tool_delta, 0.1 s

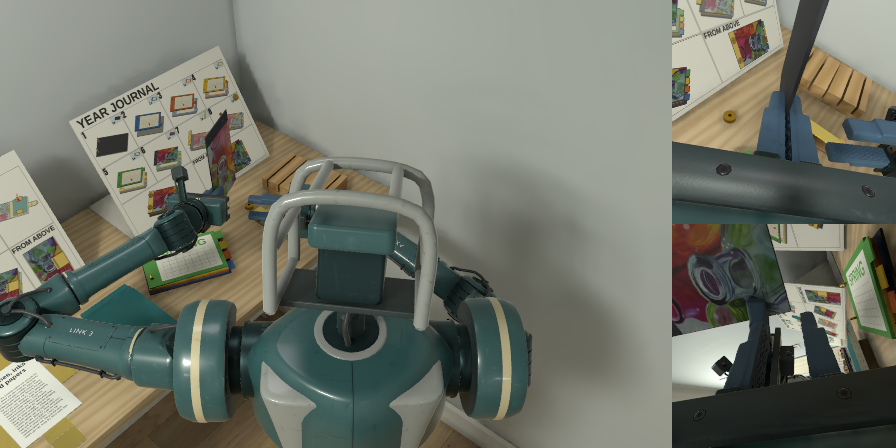R -170 952 1066, -100 -3 8, -4 99 -14, 30. L -246 918 1076, 21 34 92, 98 -5 -20, 2. Base. Camera 1071, 0 68 73, 100 0 0

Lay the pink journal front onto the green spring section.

R513486491506503507500 L510502502504502475498 B500500500
